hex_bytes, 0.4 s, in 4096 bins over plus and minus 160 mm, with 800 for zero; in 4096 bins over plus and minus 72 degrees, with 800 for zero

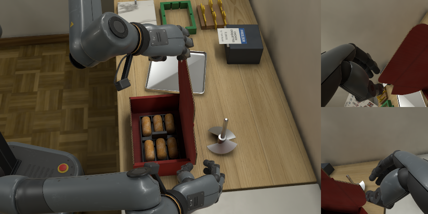R 80 769 428, 0 58 81, 100 1 -1, 22, tips 17 28 123, 25 66 125, 6 67 124, -15 69 121. L 21 641 652, 9 83 54, -98 18 -12, 22, tips 17 -28 123, 25 -66 125, 6 -68 125, -14 -68 121. Base. Camera 1774, 0 79 61, 100 1 0

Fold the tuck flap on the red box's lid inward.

80281684E800800800BBF8008008008008008008008008008008008008DD6A882681F92B80DBB2800800800800800800800800800800800800800800800
